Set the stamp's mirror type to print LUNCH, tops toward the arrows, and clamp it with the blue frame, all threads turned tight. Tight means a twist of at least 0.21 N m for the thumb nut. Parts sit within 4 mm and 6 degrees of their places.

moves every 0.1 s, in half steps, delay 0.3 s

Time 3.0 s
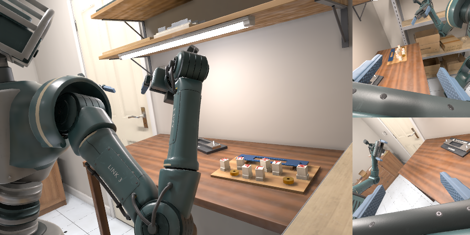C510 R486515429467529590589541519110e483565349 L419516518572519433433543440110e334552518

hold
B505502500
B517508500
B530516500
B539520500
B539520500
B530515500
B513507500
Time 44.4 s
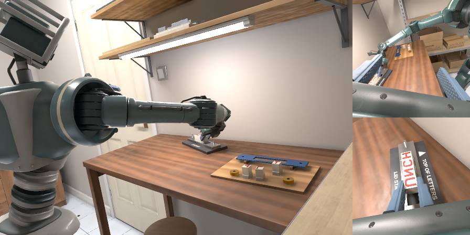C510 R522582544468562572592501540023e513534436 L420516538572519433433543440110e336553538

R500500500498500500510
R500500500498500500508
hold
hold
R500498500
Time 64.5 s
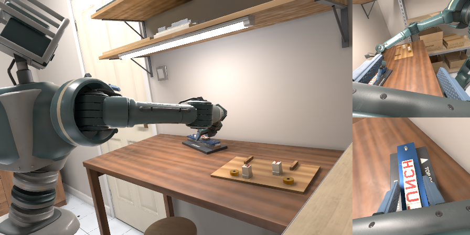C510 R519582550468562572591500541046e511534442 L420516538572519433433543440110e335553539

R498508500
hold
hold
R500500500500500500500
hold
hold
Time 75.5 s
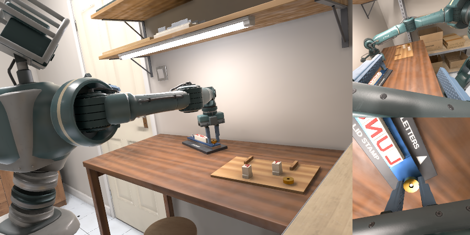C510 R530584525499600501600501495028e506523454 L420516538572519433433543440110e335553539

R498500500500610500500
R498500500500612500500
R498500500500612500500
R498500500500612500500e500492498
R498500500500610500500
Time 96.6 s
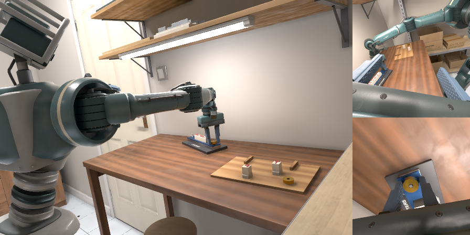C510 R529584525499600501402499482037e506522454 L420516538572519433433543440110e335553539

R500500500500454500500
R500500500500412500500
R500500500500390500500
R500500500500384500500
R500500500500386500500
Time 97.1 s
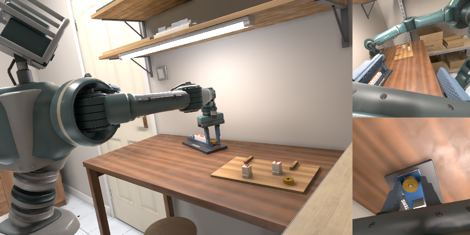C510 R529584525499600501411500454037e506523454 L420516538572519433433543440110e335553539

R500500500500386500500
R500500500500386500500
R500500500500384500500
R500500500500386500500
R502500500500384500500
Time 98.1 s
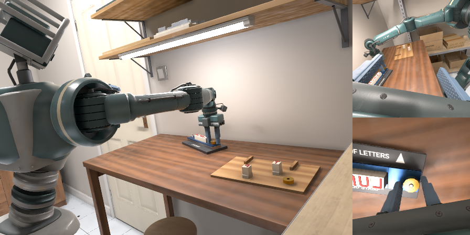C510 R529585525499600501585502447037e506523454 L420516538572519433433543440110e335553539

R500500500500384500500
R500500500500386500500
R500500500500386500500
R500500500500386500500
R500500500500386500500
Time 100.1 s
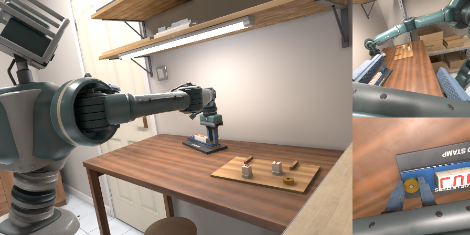C510 R529585525499600501455498589028e506523454 L420516538572519433433543440110e335553539

R500500500500610500500
R500500500500614500500
R500500500500616500500
R500500500500616500500
R500500500500614500500e500492502
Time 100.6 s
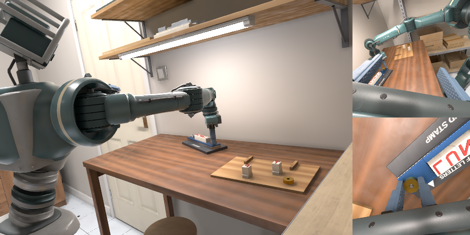C510 R529585525499600501526499597027e506523454 L420516538572519433433543440110e335553539

R500500498500616500500
R500500498500616500500
R500500498500614500500
R498500498500614500500
R498500498500616500500
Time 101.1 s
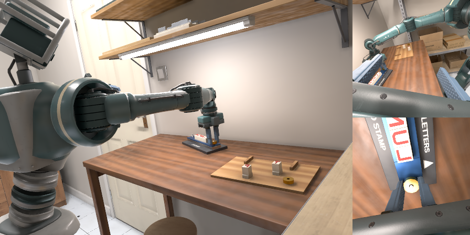C510 R530585526499600501597501526027e506522454 L420516538572519433433543440110e335553539

R498500498500616500500
R498500498500614500500
R498500498500614500500
R498500498500614500500
R498500500500614500500
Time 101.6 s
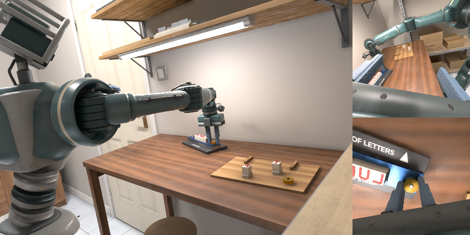C510 R530585526499600501571501429027e506523454 L420516538572519433433543440110e335553539

R498500500500608500500
R498500500500582500500
R496500500500554500500
R498500500500538500500
R498500500500534500500
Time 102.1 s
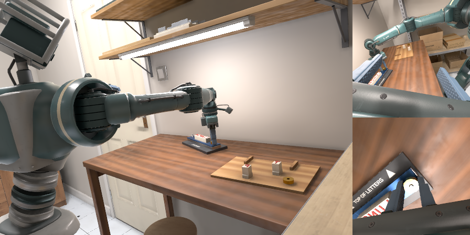C510 R530585525499600501488501401027e506523454 L420516538572519433433543440110e335553539

R498500500500534500500
R498500500500536500500
R498500500500536500500
R498500500500534500500
R498500500500534500500
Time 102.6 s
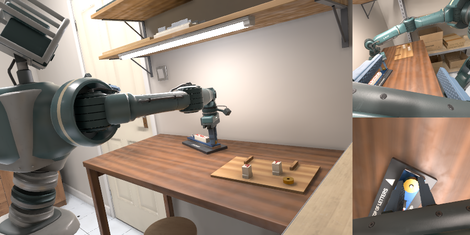C510 R530585525499600501451500413027e506523454 L420516538572519433433543440110e335553539

R498500500500534500500
R498500502500536500500
R498500502500536500500
R498500502500536500500
R498500502500536500500
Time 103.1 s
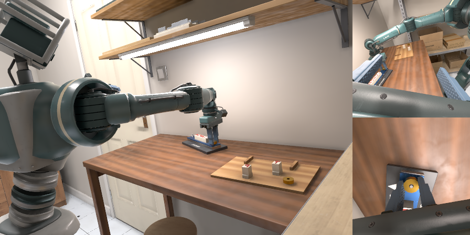C510 R530585525499600501426500432027e506523454 L420516538572519433433543440110e335553539

R498500500500530500500
R500500500500488500500
hold
hold
hold
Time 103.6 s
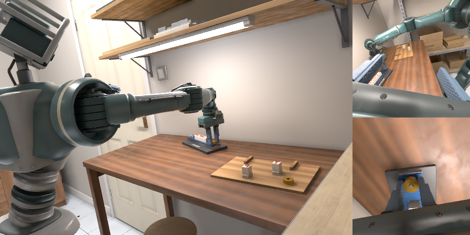C510 R530585525499600501415500447027e506523454 L420516538572519433433543440110e335553539

hold
R500500500500496500513
hold
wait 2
R500492500
R500476500
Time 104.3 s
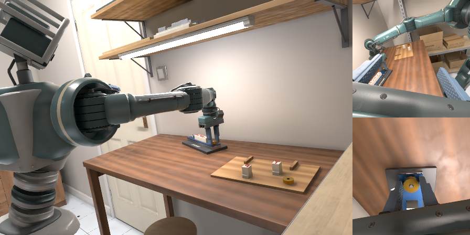C510 R530585525499600501418500443037e506523454 L420516538572519433433543440110e335553539

R502460494500494500500
R507450482500486500500
R516458461500468500503
R525478431498442500500
R534496411498424502500
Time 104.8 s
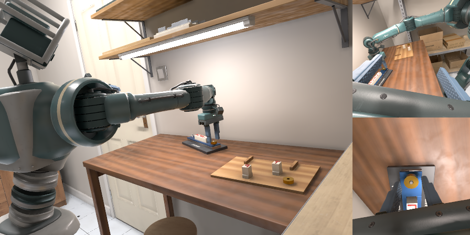C510 R530580525499600501419500441040e507521454 L420516538572519433433543440110e335553539

R536500404498418502500
R536500404498416502500
R534500407498416502500
R534500407500418502500
R536498406500416500500
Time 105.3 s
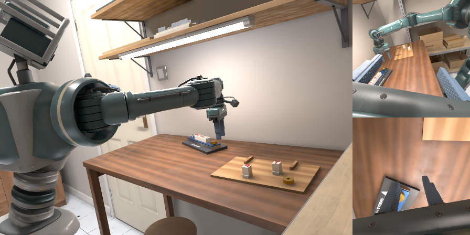C510 R537574507499600500460500408043e515519435 L420516538572519433433543440110e335553539

R536498406500416500500
R536500406498418502500
R536500406498418502500
R536500406498416502500
R534498407500416500500
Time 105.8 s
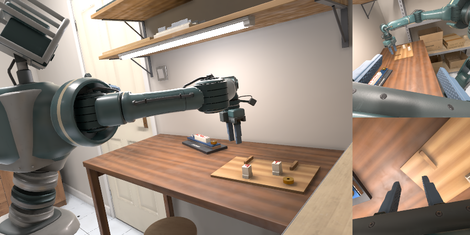C510 R547574479500600500542500409043e518519408 L420516538572519433433543440110e335553539

R534498405500416500500
R536500406500416502500
R536502408498418502500
R536506406500420502500
R534512407500428502500
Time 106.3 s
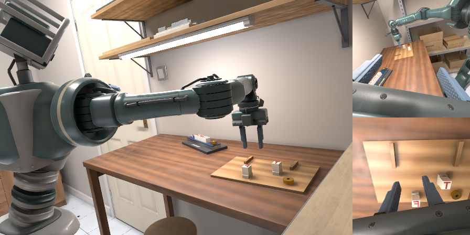C510 R556574454500600500593500463043e515518390 L420516538572519433433543440110e335553539

R532522413500436502500
R530530421500446500500
R525530433500458500500
R518524449500470500500
R511516470500482500500
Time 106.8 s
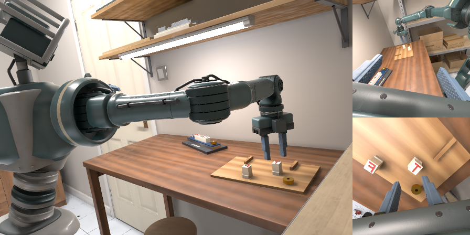C510 R565577430500600500596500527043e511518378 L420516538572519433433543440110e335553539

R505506488498492500500
hold
R500500502500500500500
hold
hold
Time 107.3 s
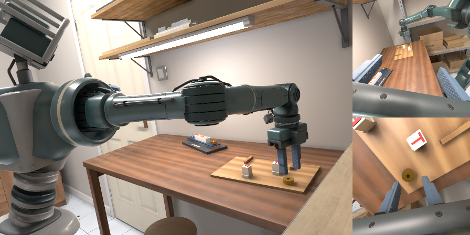C510 R569581420500600500589500546043e509518376 L420516538572519433433543440110e335553539

R494510502500502500497
R490522504
R492530502
R494534502500502500500
R496532502
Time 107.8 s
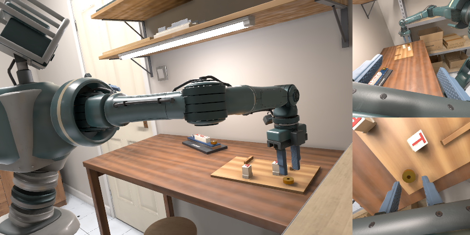C510 R568583421500600500589500545040e509518376 L420516538572519433433543440110e335553539

R498526502
hold
R500504500
hold
R500500500500500500480
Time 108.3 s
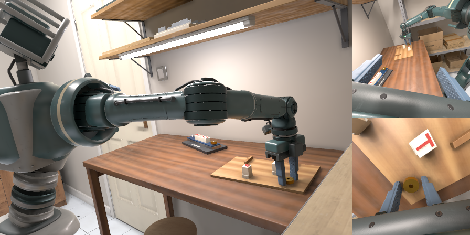C510 R567591421500600500590500544040e510519377 L420516538572519433433543440110e335553539

hold
hold
hold
hold
hold
hold
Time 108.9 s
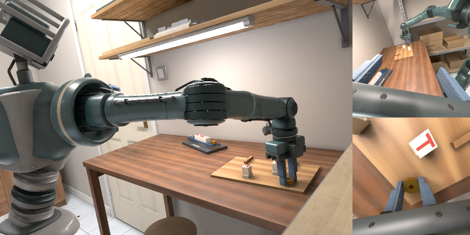C510 R567591421500600500590500544029e510519377 L420516538572519433433543440110e335553539

hold
R500484500
R500466500
R500444500
R498432506500496500500
R490442534500480500500
R481462563500462500500
R476482589500450500500
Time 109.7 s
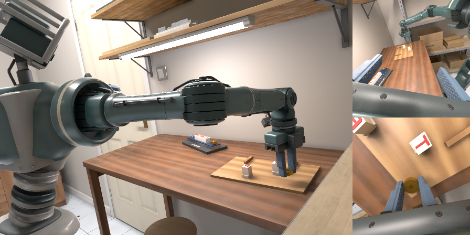C510 R567580422500600500589500545029e509518375 L420516538572519433433543440110e335553539

R472494599500444500500
R469498603500442500500e522498555 Le500500500
R471496603500440500500
R473494601502440500500
R469498601502442500500
